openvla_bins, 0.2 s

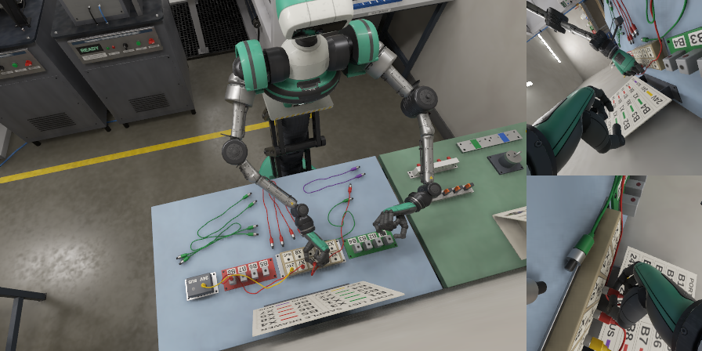R 196 348 1076, -23 97 2, 96 23 -16, 2, tips 18 34 106, 18 57 109, 6 45 63, -10 43 56, -22 42 51. L 431 214 963, -26 92 -28, 96 23 -17, 15, tips 17 -26 106, 18 -67 107, 6 -43 74, -10 -40 66, -21 -39 60. Base. Camera 2021, -3 -47 -88

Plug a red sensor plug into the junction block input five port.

128 128 128 128 128 128 0 127 114 136 125 141 137 128 128 128 128 128 128 128 128 128 128 128 128 128 128 128 40 128 128 128 128 128 128 128 128 128 128 128 128 128 128 128 128 128 128
